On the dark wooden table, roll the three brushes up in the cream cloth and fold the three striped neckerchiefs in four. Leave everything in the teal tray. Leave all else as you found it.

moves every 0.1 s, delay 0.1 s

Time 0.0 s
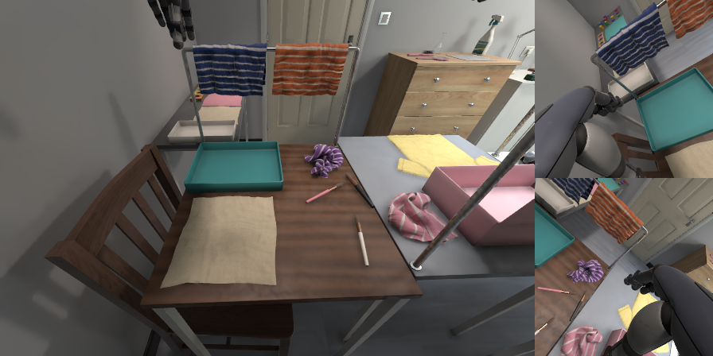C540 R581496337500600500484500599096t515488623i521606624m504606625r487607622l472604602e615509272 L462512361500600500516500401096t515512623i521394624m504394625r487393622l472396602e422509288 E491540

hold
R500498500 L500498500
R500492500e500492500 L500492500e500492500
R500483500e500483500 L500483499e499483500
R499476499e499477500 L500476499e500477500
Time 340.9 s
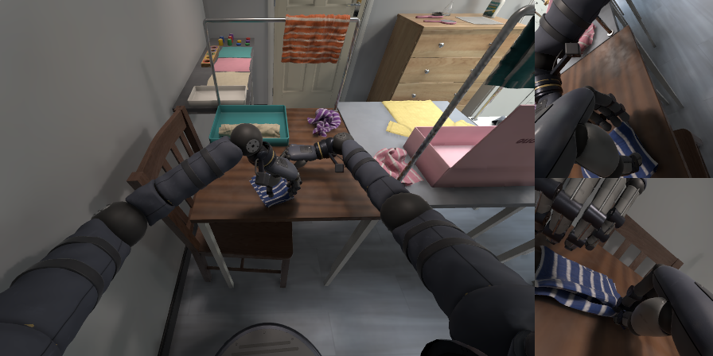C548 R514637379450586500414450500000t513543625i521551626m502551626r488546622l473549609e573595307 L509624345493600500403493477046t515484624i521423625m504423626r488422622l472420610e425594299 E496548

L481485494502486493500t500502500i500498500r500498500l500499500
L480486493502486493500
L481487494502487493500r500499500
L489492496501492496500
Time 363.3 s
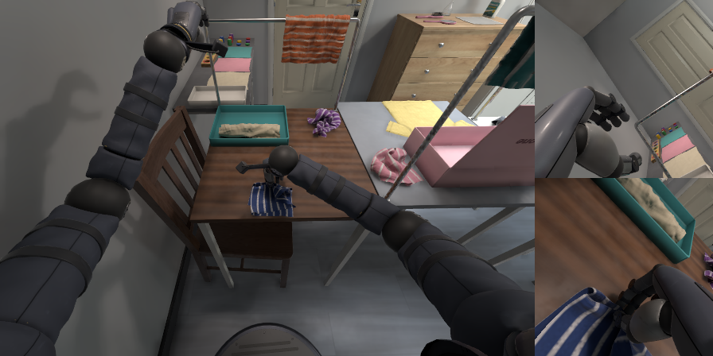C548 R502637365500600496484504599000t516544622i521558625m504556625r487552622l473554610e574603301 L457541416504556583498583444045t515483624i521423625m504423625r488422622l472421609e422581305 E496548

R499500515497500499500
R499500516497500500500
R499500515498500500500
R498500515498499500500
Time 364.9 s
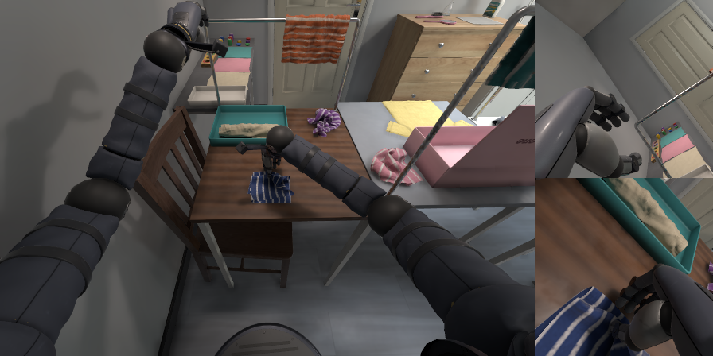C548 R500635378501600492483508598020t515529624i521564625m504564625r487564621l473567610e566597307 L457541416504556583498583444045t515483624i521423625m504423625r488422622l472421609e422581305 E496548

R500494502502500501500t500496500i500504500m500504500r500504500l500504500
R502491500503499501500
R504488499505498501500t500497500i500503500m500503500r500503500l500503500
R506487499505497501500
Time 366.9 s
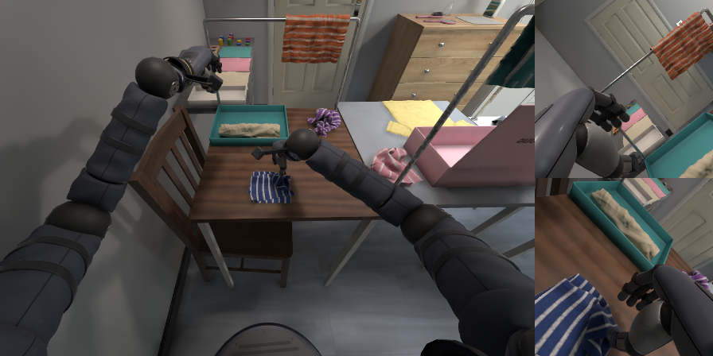C548 R510623370498600507477493597041t514519624i521574625m504575625r487575622l472577610e583598302 L463565397514578561481563424043t515482624i521424625m504424625r488423622l472421609e412588298 E496548

R508499488t501498500m500501500r500501500 L508530477489507502500
R506501488500501500500i500501500 L509530476489507503500t500495500i500502500m500502500
R505502488i500501500m500502500r500502500l500501500 L511531475490507504500t501500500i500499500m499500500r500501500l500501500
R504503487t500499500i500501500e508500495 L512530474491507505500t500494500i500503500m500502500e492505492
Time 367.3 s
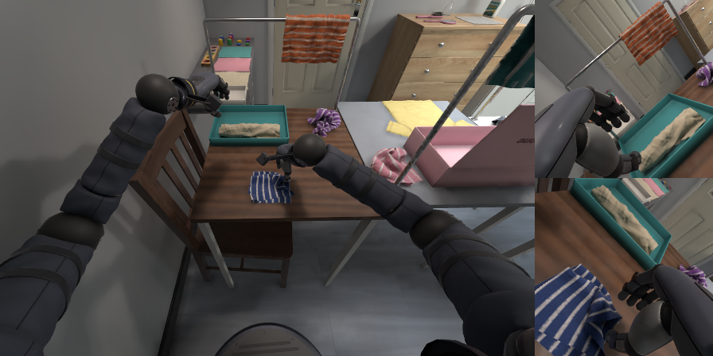C548 R513623365498600507478493597043t515518624i521575625m504576625r487576622l472578610e587599299 L467578386516587547471549418040t515480624i521425625m504425625r488424622l472422609e408592294 E496548

R504503487499500500500t500499500i500502500l500502500 L512531474491507505500t500501500i500501500m500501500
R504503487 L512530474491507504500i500501500
R504503487t500498500m501501500r500501500 L512531473490507504500t500502500l500501500
R504503487499501499500t500499500 L511531473491507505500
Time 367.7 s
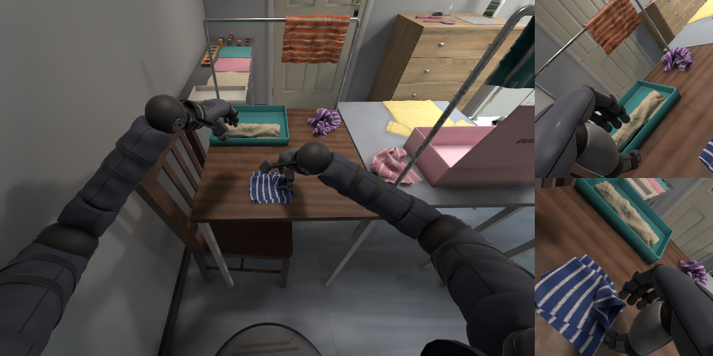C548 R515625359498600506478493597046t515517624i521577625m504577625r487577622l472580610e590600297 L473592374514593533459536416039t515480624i521426625m504426625r488425622l473423609e405595290 E496548

R504503487t500498500i500501500m500502500r500502500l500501500 L512531474491507505500t500499500r500501500
R504502487m500501500 L512531474490507504500
R504503488i500502500m500501500l500502500 L512530474491507504500l500501500
R504503488 L512531473491507505500i500501500
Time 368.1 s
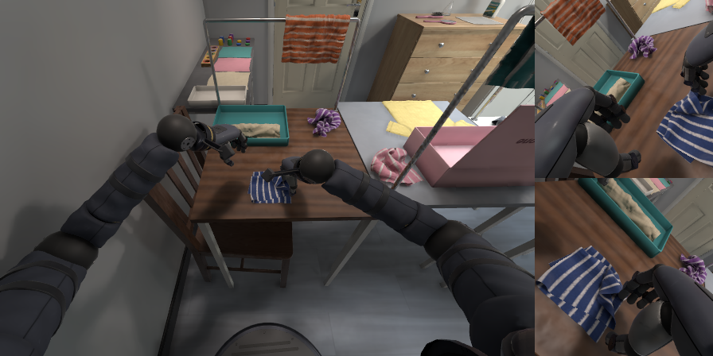C548 R517626353499600506479494598049t515515624i521578625m504579625r487579622l472581610e593601294 L477606362510598519449521417039t515480624i521426625m504426625r488426622l473423609e405599287 E496548

R504503488 L511529476491506504500
R502501492 L508518485494504502500
R500500497 L503506495
hold
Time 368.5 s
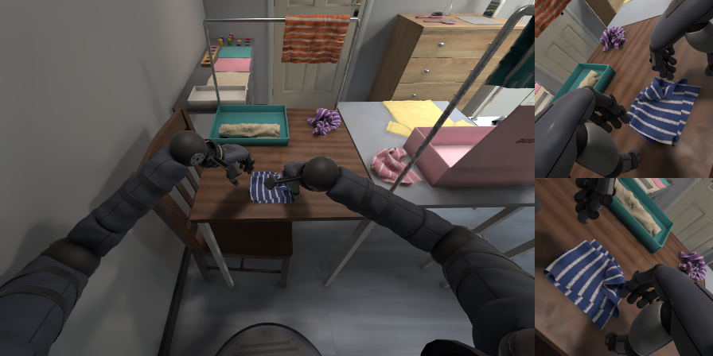C548 R518627349499600506479494598050t515515624i521579625m504579625r487579622l472582610e595602292 L481616354507599508442511419038t515480624i521427625m504426625r488426622l473424609e405602285 E496548

hold
R504505500498501497500t500498500i500502500m500502500r501502500l500501500
R507509499497501495500t500496500i500503500m500504500r501504500l500503500 L500499500
R508511498498500493500r500504500
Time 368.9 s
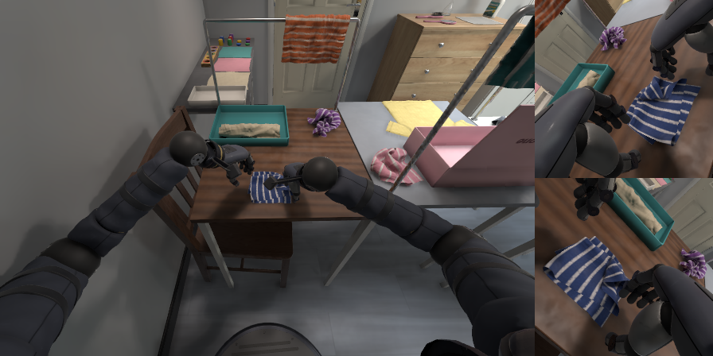C548 R519628349502600504480497598051t515514624i521580625m504580625r488580622l472583610e595602292 L481616354507599508442511419038t515480624i521427625m504426625r488426622l473424609e405602285 E496548

R509511498498500493500t500496500i500503500m500503500r500504500l500503500
R509511498497500493500m500502500
R508511499498500494500
R505509499499500496500
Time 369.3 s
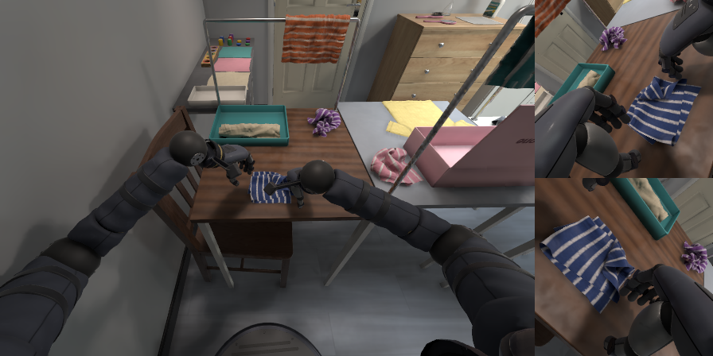C548 R523633348512599500479502598059t515510624i521584625m504584625r488585622l472587610e595602292 L481616354507599508442511419038t515480624i521427625m504426625r488426622l473424609e405602285 E496548

R502507499499500498500
R500506500
R499506500499500500500
R500507500
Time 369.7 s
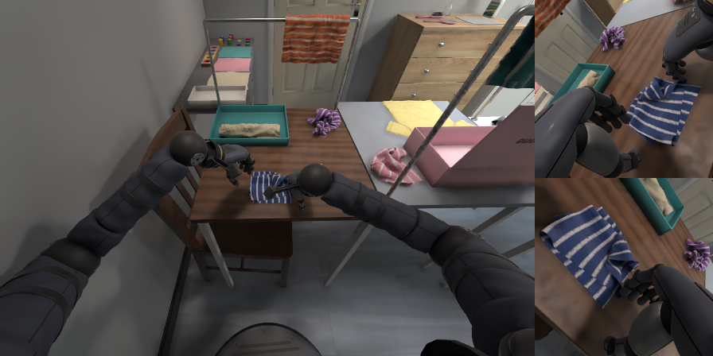C548 R524636348515599499479504598060t515509624i521584625m504584625r488585622l472587610e595603292 L481616354507599508442511419038t515480624i521427625m504426625r488426622l473424609e405602285 E496548

R500506499499501500500
R500504496
R500501493
R500501491
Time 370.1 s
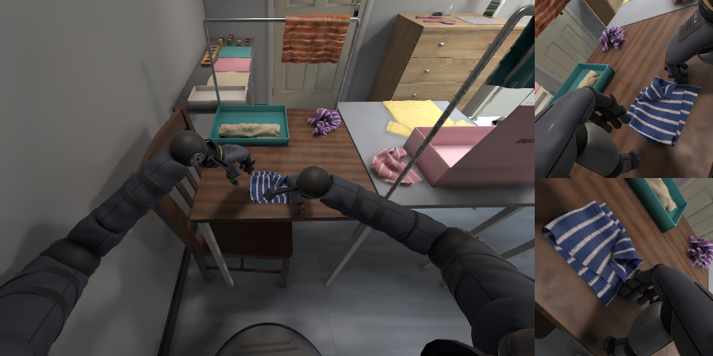C548 R524638347514599498480505598060t515509624i521585625m504584625r488585622l472587610e594603291 L481616354507599508442511419038t515480624i521427625m504426625r488426622l473424609e405602285 E496548

R501501491
R500501491e504498499
R500501490
R500501490i500499501
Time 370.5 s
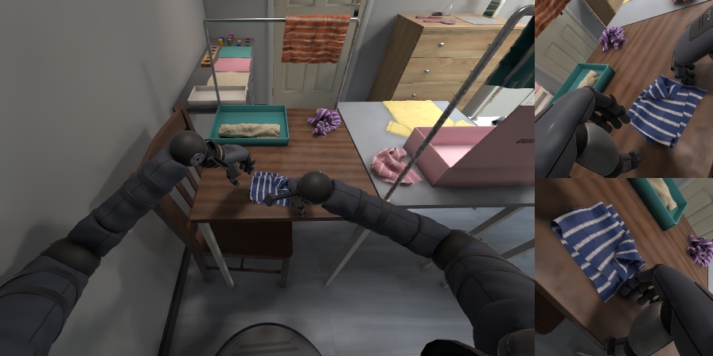C548 R524638343514599498480505598060t515509624i521585625m504584625r488585622l472587610e596604290 L481616354507599508442511419038t515480624i521427625m504426625r488426622l473424609e405602285 E496548

R500500491t500502500r500497500l500497500
R500498496500498501500t500507500i500496500m500499500r500494500l500494500
R500495500501496502500t500504500i500498500m500497500r500497500l500499500
R500493503501496503500t500502500i500496500r500499500l500500499
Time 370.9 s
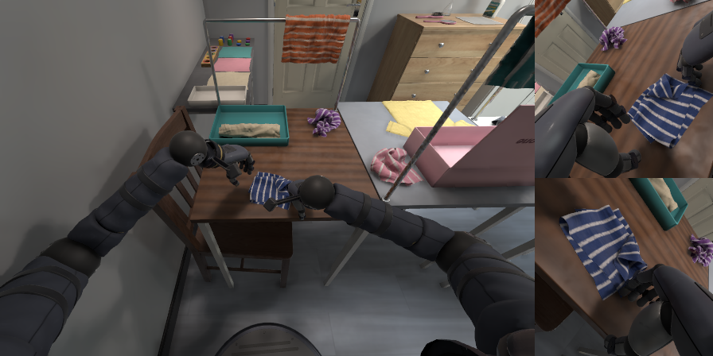C548 R524638341514599499478504598055t515513624i521583626m504584625r488581622l473582610e597604289 L481616354507599508442511419038t515480624i521427625m504426625r488426622l473424609e405602285 E496548

R500492503501496503500t500504500i500498500r500497500l500497499
R499492505501493504500t500501500i500497500m500497500r500498500l500498500
R497492508501490505500t500503500m500499500r500496500l500496500
R496493509501489505500t501509499i500495499m500497499r500498500l500498500
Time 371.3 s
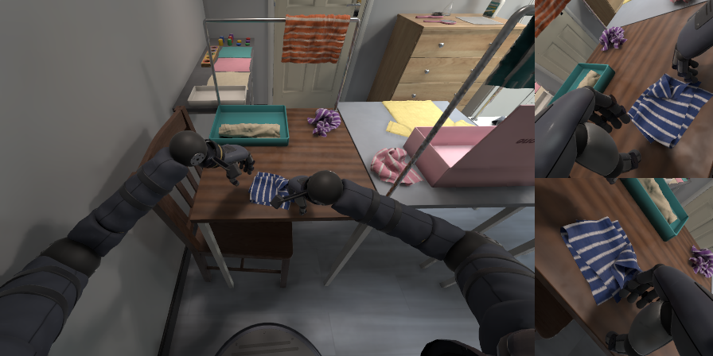C548 R523634343508600501469501595050t515516624i521580626m504580625r488579622l473581609e600602288 L481616354507599508442511419038t515480624i521427625m504426625r488426622l473424609e405602285 E496548

R496494509501488505500t500503500i500495500m500495500r500497500l500496500
R496493509500488505500
R497493508500489505500t499500500i500499500m500500501
R498496505500494504500t500508499i500496499m500499499
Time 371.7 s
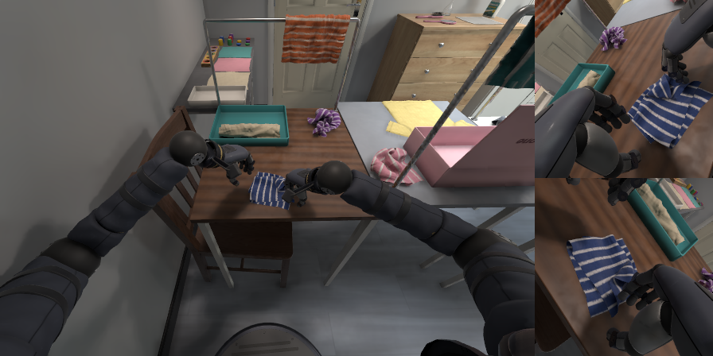C548 R521632346502600503455498589041t515520624i521575625m504576625r488576622l473577609e603599288 L481616354507599508442511419038t515480624i521427625m504426625r488426622l473424609e405602285 E496548

R499499501500498502500t500502500i500497500m500499500
Rt500498500i500500501
Rt500495501i500502501
R500500500500501500500t500497501i500501500m500499500r500499500l500499500 L499500500
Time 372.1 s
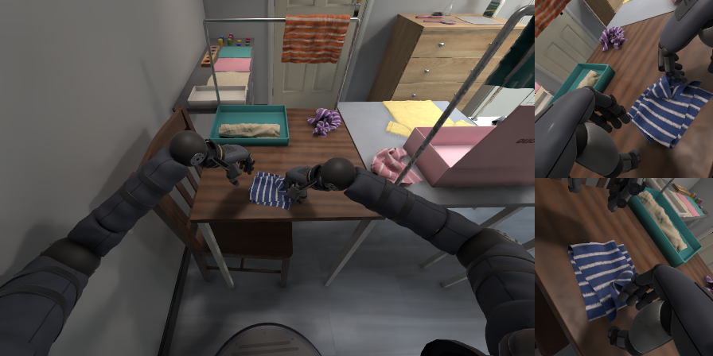C548 R521631347498600503450497587038t515522624i521574626m504575625r488576622l473577609e604598288 L481616354507599508442511419038t515480624i521427625m504426625r488426622l473424609e405602285 E496548

R501501500500506500500 L496500500
R500501501500511500500t500501500i500498500r500498500l500499500 L493499500
R500500501499514499500i500499500m500498500 L491499500
R500500501499514499500m499500500r500498500l500499500 L490499500
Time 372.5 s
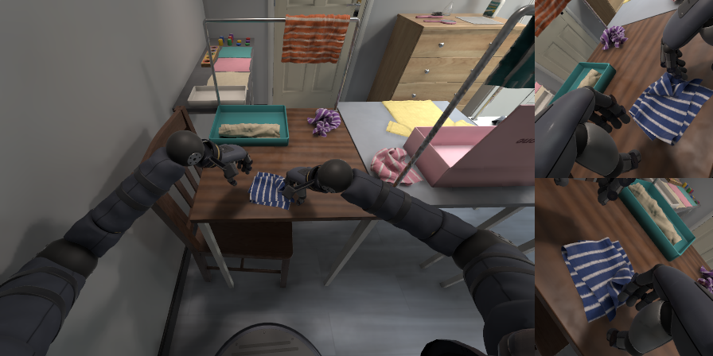C548 R521631348498600503460497592039t515520625i521573626m504574625r488574622l473576609e603599288 L479615354507599508442511419038t515480624i521427625m504426625r488426622l473424609e404602285 E496548

R500501501499514500500t500506499i500497499m500499500 L490500500
R500501501499514500500t500501500i500499500r500498500l500498500 L491499501
R500500501499514499500t500505499i500497499m500498499 L491499501
R500500501499514499500t500499500i500499500m500497500l500498500 L491499501
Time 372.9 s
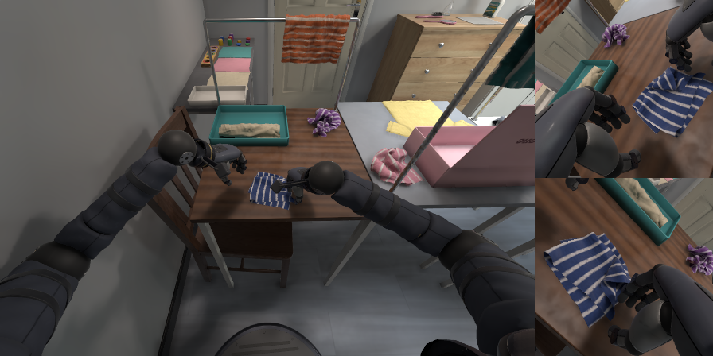C548 R521631348499600501480499598034t515523624i521571625m504573625r488572622l473574609e598602289 L475615354507599508442511419038t515480624i521427625m504426625r488426622l473424609e401601283 E496548

R500501501499514500500t500504500i500498500m500499500 L491499500
R501501501499514500500t500499501m500498501r500499500l500498500 L491499500
R500502500499514499500t500504500i500498500m500499500e489503505 L493499500
R499503500499514499500t500499500i500499500m500498500r500498500 L494499500
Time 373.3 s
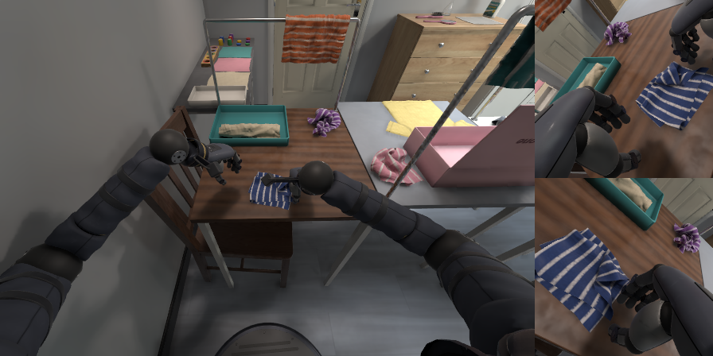C548 R521632348499600500501500600030t515525624i521569625m504571625r488571622l473572609e593605291 L471615354507599508442511419038t515480624i521427625m504426625r488426622l473424609e399600282 E496548

R499503501499514500500 L495500500
R499503501499514500500t500499500i500501500m500499500r500498500l500499500 L496500500
R500503501499514500500t500505499i500498500 L496499500
R500503501499514500500t500501500i500499500m500498500l500498500 L496499500
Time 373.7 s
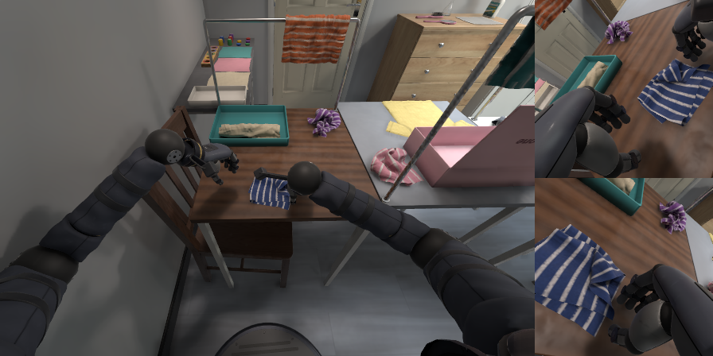C548 R521633349500600498522502597029t515525624i521569625m504569625r488569622l473572609e587607292 L469615354507599508442511419038t515480624i521427625m504426625r488426622l473424609e398600281 E496548

R500503501499514500500t500505499i500497499 L496499501
R499503501499514500500t500498500i500501500m499500500 L496500500
R499505501499509500500i500500501m500499500 L497500500
R500506501t500498501i500501501
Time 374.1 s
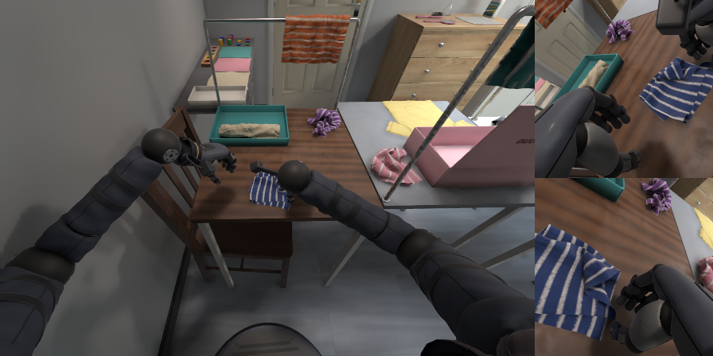C548 R520635349499600497542503591025t515528624i521567625m504568625r488568622l473570609e581609293 L467615354507599508442511419038t515480624i521427625m504426625r488426622l473424609e397600280 E496548

R500506500m500499500
R501506500
R501506500
R500505500t500501500i500499500r500497500l500498500
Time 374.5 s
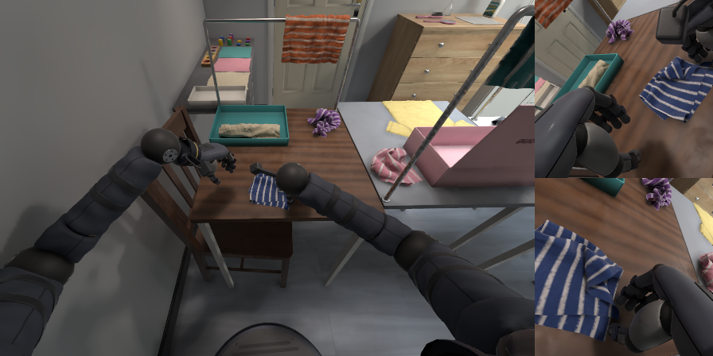C548 R521637349499600496542504590026t515526624i521567626m504567625r488568622l473570609e580610293 L467615354507599508442511419038t515480624i521427625m504426625r488426622l473424609e396600280 E496548

R500503501499500501500t500506499i500496499m500499500
R501501502t500504500i500496500m500497500l500497500
R501500502t500504499i500498499m500499499r500495500l500494500
R501500502t501508498i500496499m500497499r500494500
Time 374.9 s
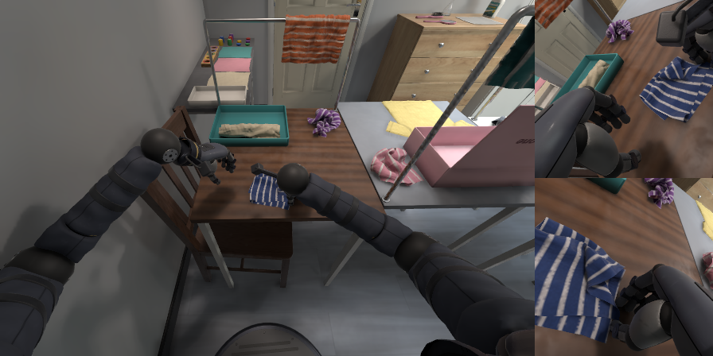C548 R521639350498600496542505590019t515531624i521564625m504565625r488565622l473567609e580610292 L467615354507599508442511419038t515480624i521427625m504426625r488426622l473424609e396600280 E496548

R501500502t500499500i501500500m501500500l500495500
R501500502t500503499i500498500m500499500
R501500502t499498501i500500501m500498501
R501500502t500501501i500497501m500496501r500497500l500497500
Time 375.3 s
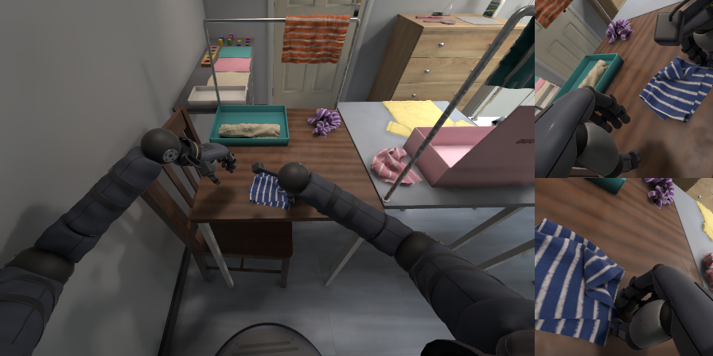C548 R521639351498600496542505590015t515534623i521562625m504564625r488560622l473562609e580610292 L467615354507599508442511419038t515480624i521427625m504426625r488426622l473424609e396600280 E496548

R501500502i500497500
R501500503t500503501i500495500m500495500r500495500l500495500
R501500503t500504500i500494500m500494500r500495500l500495500
R501500502t500505500m500494500r500495500l500495500
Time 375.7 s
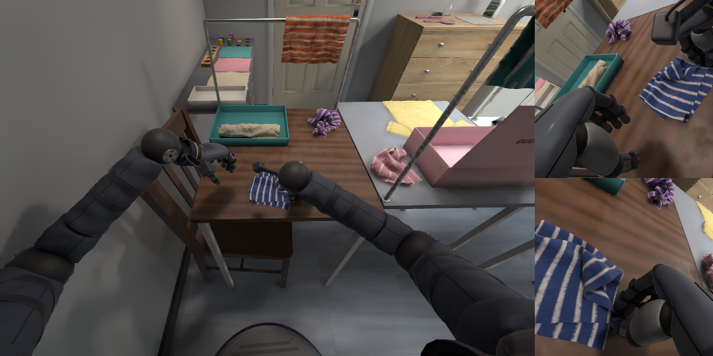C548 R522639352498600496542505590009t515535625i521558625m504559626r488556622l473558609e581610293 L467615354507599508442511419038t515480624i521427625m504426625r488426622l473424609e396600280 E496548

Rt500505500i500494500m500494500r500495500l500495500
R500499500t500505500i500494500m500494500r500495500l500495500
R501495499501498500500t500505500i500494499m500494500r500495500l500495500
R502490498501496499500t500506499i500494498m500494499e507494503
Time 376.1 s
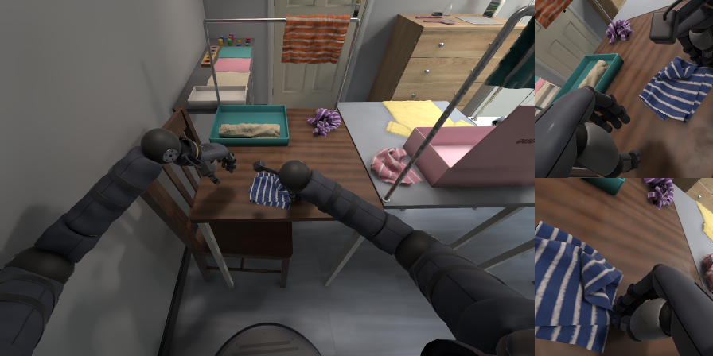C548 R522638352498600496542505591000t515539625i521552626m504551626r488550622l473551610e581610293 L467615354507599508442511419038t515480624i521427625m504426625r488426622l473424609e396600280 E496548

R503488497502496499500t500507499
R504488497502496499500t500507499
R503488498502496499500t501509497i499495498
R502487498502496499500t502516494i498491497m501495498
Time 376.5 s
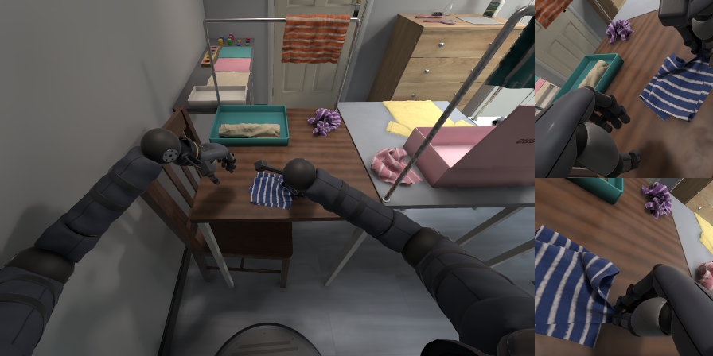C548 R523633351500600498536502593000t514541626i522551626m504548626r488547622l473549609e584608293 L467615354507599508442511419038t515480624i521427625m504426625r488426622l473424609e396600280 E496548

R502488497503496499500t503522490i498487495m501494497
R502489496504495499500
R501491495504494499500
R501491495505493499500m500493496
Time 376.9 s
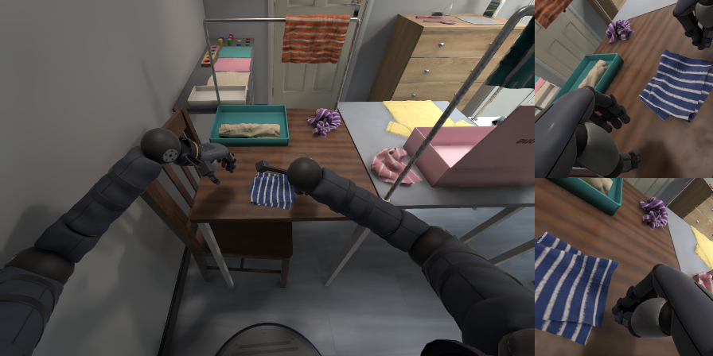C548 R524629350501600503531497595000t514545624i521550626m504549626r488547622l473549609e586606293 L467615354507599508442511419038t515480624i521427625m504426625r488426622l473424609e396600280 E496548

R501490495505493499500
R501491496504495499500t501499500i499499499m500501499r500504500l500502500
R501494498502497499500t502498501m501502500l500504500
R500498499t502502499i499497499m501501499
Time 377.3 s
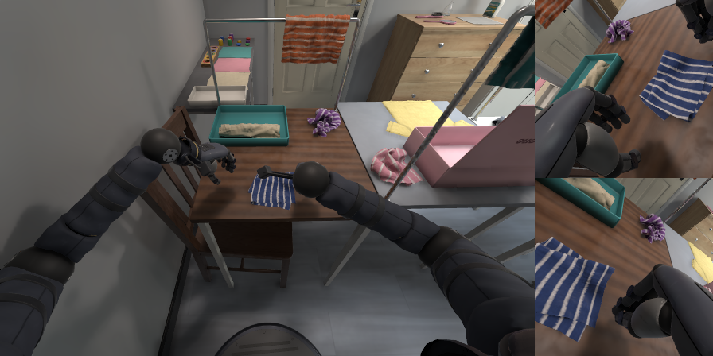C548 R525625349502599510521490597000t513544624i521551626m503549626r488549622l473550609e590605292 L467615354507599508442511419038t515480624i521427625m504426625r488426622l473424609e396600280 E496548

Rt503512496i499492497m501497498
Rt502506498i500495498m500498499
Rt502502500i500497499m500499500
Rt501501499
Ri500497499
Rt501501499i500498499
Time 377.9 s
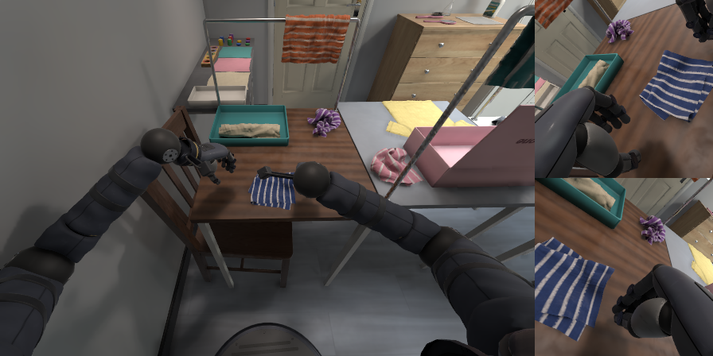C548 R525624348502599510521490597000t514544624i521552626m504550626r488551622l473553609e590605292 L467615354507599508442511419038t515480624i521427625m504426625r488426622l473424609e396600280 E496548

Rt501503499i500498499
Ri500497499m500499499
R499502499500500501500t501502499i500498499m500500499r500501500l500501500
R497506498500501503500t501499500i499500500m500501500l500502500
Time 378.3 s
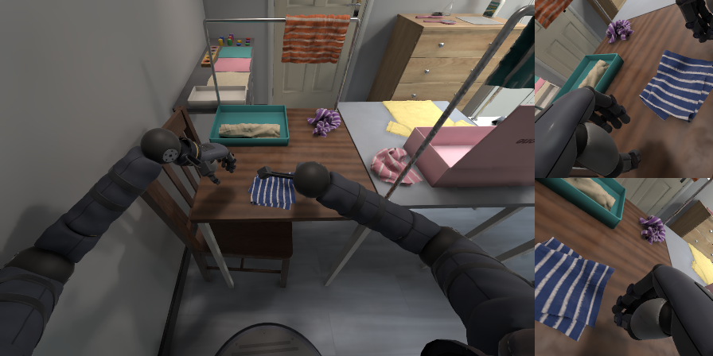C548 R525624348502599510521490597000t514543624i522552626m504550625r488551622l473553609e590605292 L467615354507599508442511419038t515480624i521427625m504426625r488426622l473424609e396600280 E496548

R496508498501502504500t500492500i500508500m500507500r500507500l500505500
R495508498501502503500t500495500i500504500m500504500r500503500l500503500
R495508498500502503500t500491501i500508500m500508500r500508500l499508500
R495508497500502504500t501497501i500502500m500503500r500503500l499504500
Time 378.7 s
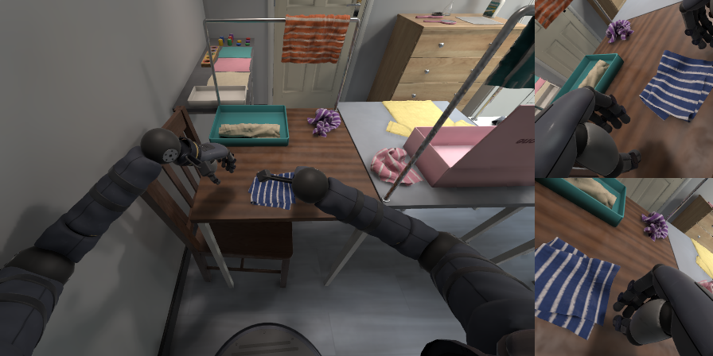C548 R522628347498599511524490597003t514538624i522557626m504555625r488556622l473557609e590607290 L467615354507599508442511419038t515480624i521427625m504426625r488426622l473424609e396600280 E496548

R496508497500502504500t501494501i500505500m500506500r500506500l500507500
R496509497500502503500t501499500i499501500m500502500r500502500l500502500
R496508498500502503500t500495500i499504500m500506500r500505500l500505500e500503497
R496508498500502504500t500499500i500501500m500501500r500501500l500501500e500503497
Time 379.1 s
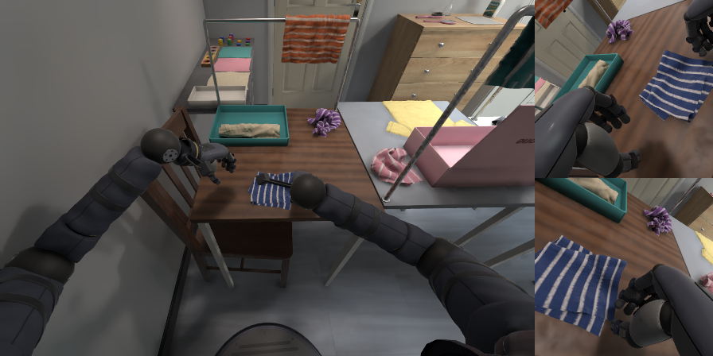C548 R520631346493599511527492596013t515533624i521561626m504560625r488561622l473563609e589609288 L467615354507599508442511419038t515480624i521427625m504426625r488426622l473424609e396600280 E496548

R496509498500502504500t500495500i500505500m500505500r500505500l500505500e500504495
R496509497500502503500
R497507498501502502500
R499506499
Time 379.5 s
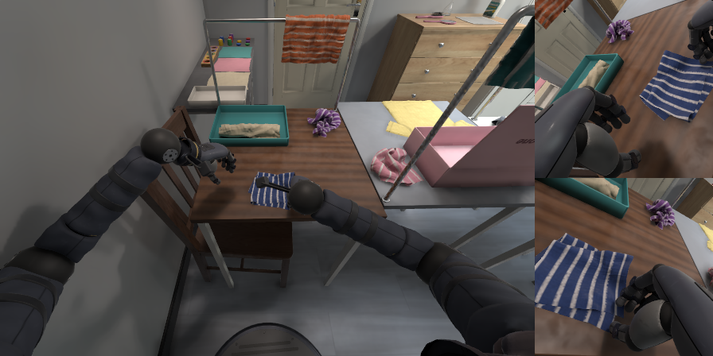C548 R518635345488599511530493595022t515528624i521565626m504565625r488566622l473568609e589611287 L467615354507599508442511419038t515480624i521427625m504426625r488426622l473424609e396599280 E496548

R499506500
R500505500
R500505500
R500505500t500502500i500497500m500499500r500498500l500498500
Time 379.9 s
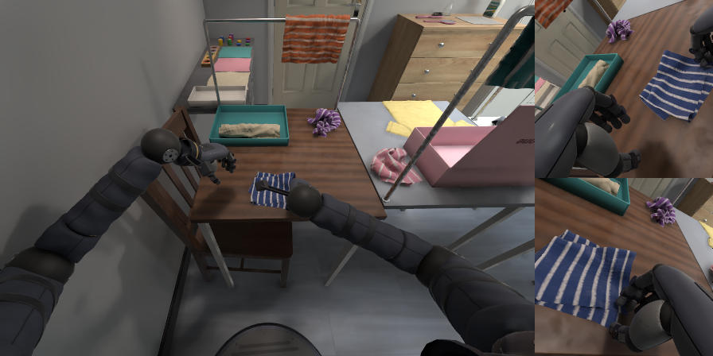C548 R518637345488599512531493595024t515528624i521566626m504566625r488566622l473569609e589612285 L467615354507599508442511419038t515480624i521427625m504426625r488426622l473424609e396600280 E496548

R500504499500502500500t500505499i500497499
R500501497501505500500t500502500i500498500
R500501496502507499500t500502500i500498500r500497500l500496500
R499501497502508499500t501506498i500496499m500499499r500494500l500494500
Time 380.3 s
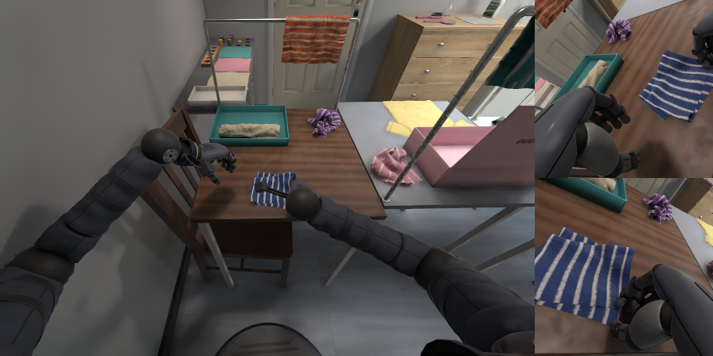C548 R518639345488598514535491593018t515531624i521564625m504565625r488565622l473567609e588613285 L467615354507599508442511419038t515480624i521427625m504426625r488426622l473424609e396600280 E496548

R499501496502508499500t501512497i500492498m500497499
R499501496502507499500t502517495i500490497m501495499
R500500498501505500500
Rm500496499r500498500l500498500
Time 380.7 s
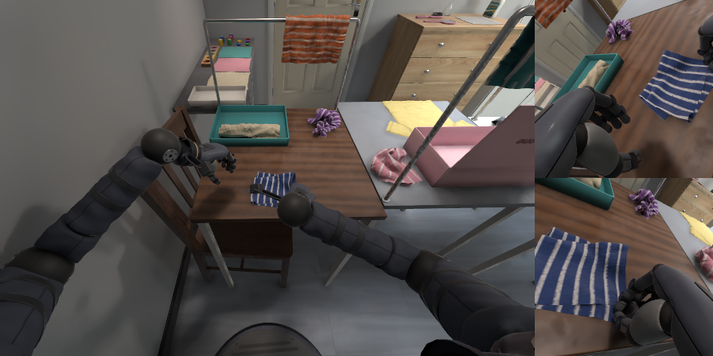C548 R518639343491598517545488588000t516544621i521555623m504561624r488559622l473561609e584616284 L467615354507599508442511419038t515480624i521427625m504426625r488426622l473424609e396600280 E496548

R500498500500499500500t499489504i500505502m500502501r500499500l500499500
R500496500499497499500t499491503i500504501m500502501r500498500l500498500
R500495500498495499500t500498501i499500500m500501501r500502500l500502500
R500495500498495499500t500493502i500503501m500500501r500505500l500505500
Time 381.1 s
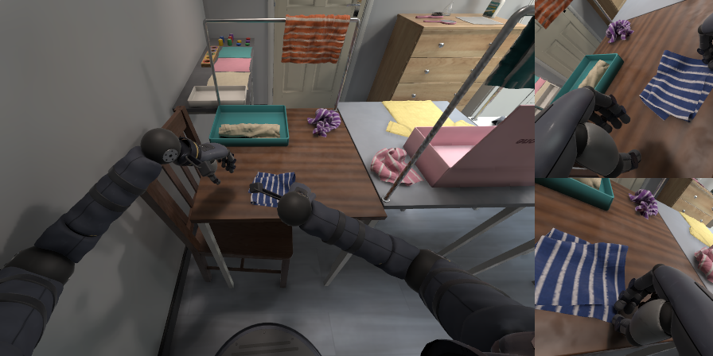C548 R518638343491598516544489589008t515538623i521559625m504561625r488557622l473559609e584615284 L467615354507599508442511419038t515480624i521427625m504426625r488426622l473424609e396600280 E496548

R501495500499492499500t500494501
R501495500499488498500m500501500e513490504
R500495500498486497500t500495500i500504500m500503500r500503500l500503500
R500495501498485497500t500499500i500501500m500501500r500501500l500501500
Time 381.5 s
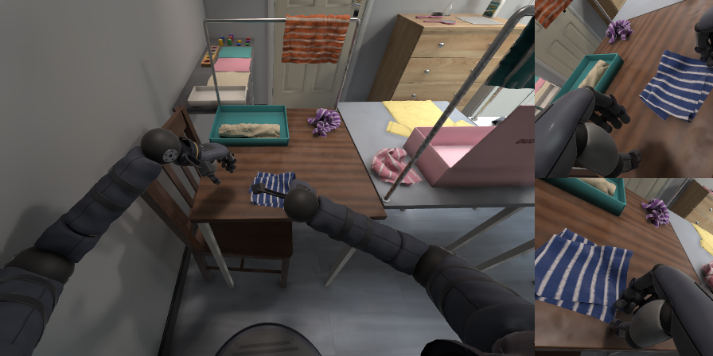C548 R518636343492599513530490595014t515532624i521561626m504562625r488562622l473565610e587613286 L467615354507599508442511419038t515480624i521427625m504426625r488426622l473424609e396600280 E496548

R500495501498485497500t500496500i500504500m500504500r500504500l500503500
R500495501498485497500t500498500i500502500m500501500r500501500l500501500
R500495501499485497500t500495500i500505500m500505500r500505500l500505500
R500496501499485498500t500498500i500502500m500501500r500501500l500502500
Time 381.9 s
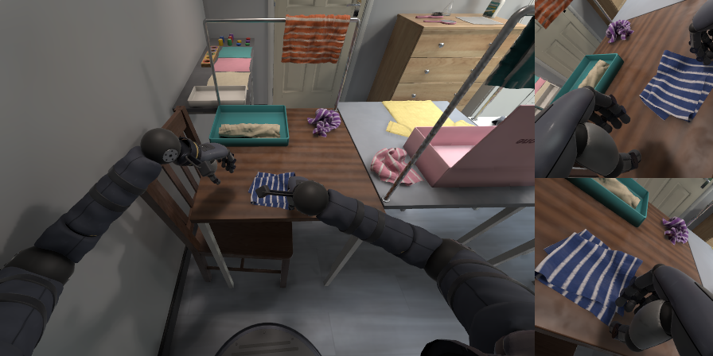C548 R518634344494599508508492599021t515529624i521565625m504565625r488565622l473567610e592608287 L467615354507599508442511419038t515480624i521427625m504426625r488426622l473424609e396600280 E496548

R500496501498485497500t500495500i500505500m500505500r500505500l500505500
R500495501498485497500t500499500i500501500m500501500r500501500l500501500
R500495501498485497500t500495500i500505500m500505500r500505500l500505500
R500495501498485497500
